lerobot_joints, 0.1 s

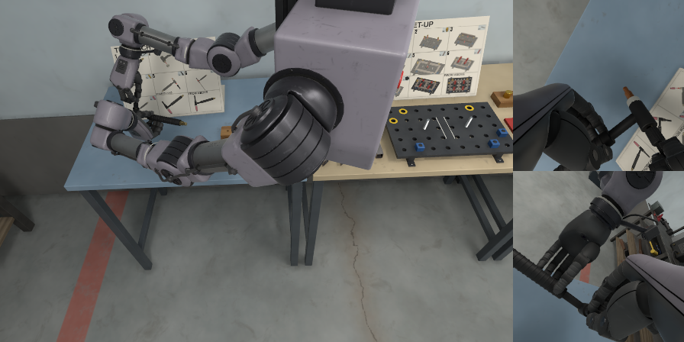R joints 57 -8 48 24 -92 -81, 682 -116 1126, 16 -13 -98, 4 99 -12, 4, tips 15 37 124, 21 52 124, 5 58 126, -12 42 56, -28 39 51. L joints 46 -11 38 -151 76 -87, 630 -94 1067, 5 -96 -29, -4 -29 96, 14, tips 16 -31 124, 22 -61 126, 5 -60 125, -12 -59 122, -30 -55 109. Torso joints 642. Base. Camera -70 531 1803, 29 -56 -78, -92 -38 -7
{"right_j1.pos": 57.4, "right_j2.pos": -8.2, "right_j3.pos": 48.0, "right_j4.pos": 23.9, "right_j5.pos": -91.8, "right_j6.pos": -81.1, "right_grip.pos": 4, "right_thumb_x.pos": 15.4, "right_thumb_y.pos": 36.6, "right_thumb_z.pos": 123.8, "right_index_x.pos": 20.9, "right_index_y.pos": 52.4, "right_index_z.pos": 124.4, "right_middle_x.pos": 5.0, "right_middle_y.pos": 57.8, "right_middle_z.pos": 126.1, "right_ring_x.pos": -11.7, "right_ring_y.pos": 42.0, "right_ring_z.pos": 56.0, "right_little_x.pos": -27.6, "right_little_y.pos": 39.3, "right_little_z.pos": 51.2, "left_j1.pos": 45.7, "left_j2.pos": -10.6, "left_j3.pos": 37.5, "left_j4.pos": -151.4, "left_j5.pos": 75.9, "left_j6.pos": -87.0, "left_grip.pos": 15, "left_thumb_x.pos": 15.8, "left_thumb_y.pos": -30.9, "left_thumb_z.pos": 123.9, "left_index_x.pos": 21.6, "left_index_y.pos": -60.6, "left_index_z.pos": 125.6, "left_middle_x.pos": 5.0, "left_middle_y.pos": -60.0, "left_middle_z.pos": 125.2, "left_ring_x.pos": -11.9, "left_ring_y.pos": -59.2, "left_ring_z.pos": 121.6, "left_little_x.pos": -29.8, "left_little_y.pos": -55.2, "left_little_z.pos": 109.3, "t1.pos": 642.1, "forward.pos": 0.0, "left.pos": 0.0, "turn_left.pos": 0.0}

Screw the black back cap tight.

{"right_j1.pos": 57.0, "right_j2.pos": -7.7, "right_j3.pos": 48.1, "right_j4.pos": 22.5, "right_j5.pos": -87.6, "right_j6.pos": -54.3, "right_grip.pos": 0, "right_thumb_x.pos": 14.9, "right_thumb_y.pos": 45.0, "right_thumb_z.pos": 121.4, "right_index_x.pos": 21.0, "right_index_y.pos": 50.6, "right_index_z.pos": 123.4, "right_middle_x.pos": 5.0, "right_middle_y.pos": 48.7, "right_middle_z.pos": 121.6, "right_ring_x.pos": -11.6, "right_ring_y.pos": 42.4, "right_ring_z.pos": 55.7, "right_little_x.pos": -27.3, "right_little_y.pos": 39.4, "right_little_z.pos": 51.1, "left_j1.pos": 45.6, "left_j2.pos": -10.6, "left_j3.pos": 37.8, "left_j4.pos": -151.6, "left_j5.pos": 76.0, "left_j6.pos": -86.9, "left_grip.pos": 0, "left_thumb_x.pos": 19.6, "left_thumb_y.pos": -68.0, "left_thumb_z.pos": 106.3, "left_index_x.pos": 19.6, "left_index_y.pos": -36.5, "left_index_z.pos": 114.6, "left_middle_x.pos": 5.0, "left_middle_y.pos": -48.1, "left_middle_z.pos": 119.3, "left_ring_x.pos": -12.9, "left_ring_y.pos": -55.8, "left_ring_z.pos": 120.5, "left_little_x.pos": -30.2, "left_little_y.pos": -55.0, "left_little_z.pos": 109.3, "t1.pos": 642.2, "forward.pos": 0.0, "left.pos": 0.0, "turn_left.pos": 0.0}
